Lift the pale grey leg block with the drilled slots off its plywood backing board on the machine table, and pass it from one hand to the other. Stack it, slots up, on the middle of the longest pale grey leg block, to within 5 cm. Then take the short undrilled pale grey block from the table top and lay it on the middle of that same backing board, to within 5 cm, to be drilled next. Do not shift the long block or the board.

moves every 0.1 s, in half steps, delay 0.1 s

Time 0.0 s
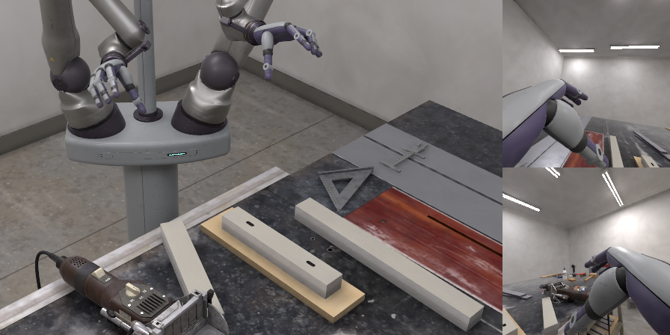C534 R440707633546547425456438435106t516488636i528615637m505616638r482616634 L534691657523542412423563510106t517512636i528385637m506384638r482384634

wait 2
Rr501490502
Rr504459498
Rr506431479
Rr505430459
Rr503456463
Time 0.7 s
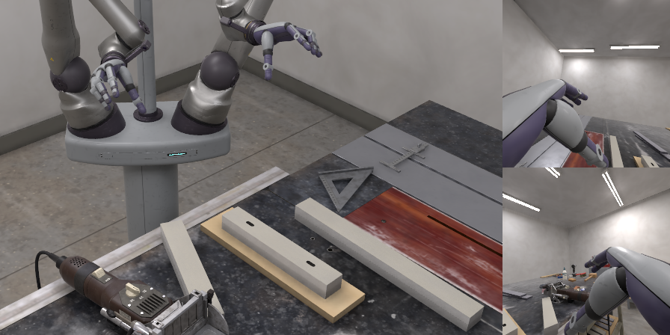C534 R440707633546547424456438435106t516488636i528615637m506616638r487562626 L534691657523542412423563510106t517512636i528385637m506384638r482384634

Rr501481473
Rr500494487
Rr500497492
R508504494496494507500t500506501i499494501m500494500
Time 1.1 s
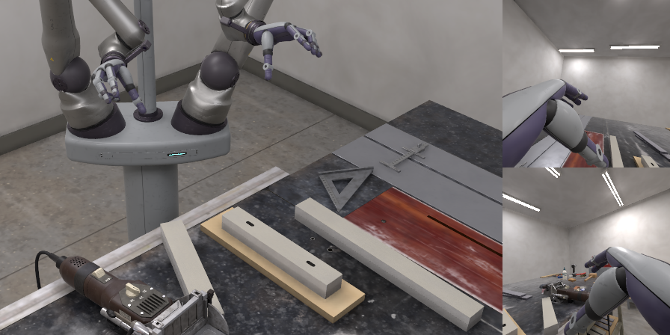C534 R440707633546547424456438435106t516488636i528615637m505616638r489531591 L534691657523542412423563510106t517512636i528385637m505384638r482384634

R521512483487488517500t500511501i499489501m500488500
R537520470480480528500t500512501i499488500m500488500
R549528463476472537500t500508500i499492500m500495500
R557532457472466542500t500511501m500495500r500499498
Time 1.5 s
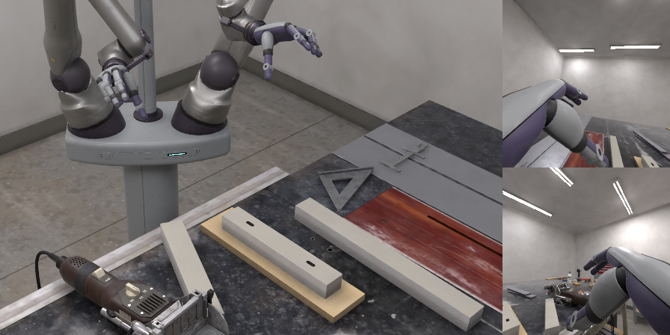C534 R445710628547546425474426438088t517499637i527603638m505605638r489531588 L534691657523542412423563510106t517512636i528385637m505384638r482384634

R562532454469464546500t500502500i500499500m500497500r500500499
R560532454468464545500t500507500i500497500m500496500
R560534454468462545500t501519499i499489500m500490499r500499496
R562534452467460547500t500501500i500500499m500499500r500500501
